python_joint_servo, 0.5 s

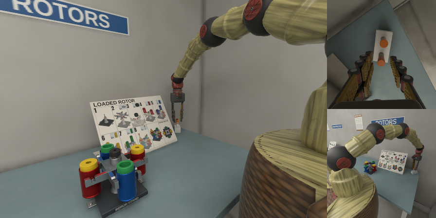R joints 6 60 15 44 0 61 9, 837 -76 95, 0 0 -100, -25 -97 0, 36. Torso joints 281. Base. Camera -45 396 349, 91 -38 -18, -39 -92 -2
arm.servo_j([0.097, 1.048, 0.254, 0.775, 0.004, 1.057, 0.158])
arm.gripper.move(0.036)
torso.move(0.281)
base.move(0.000, 0.000, 0.000)

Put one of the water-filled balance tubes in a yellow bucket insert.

arm.servo_j([0.096, 1.058, 0.254, 0.769, 0.004, 1.054, 0.158])
arm.gripper.move(0.012)
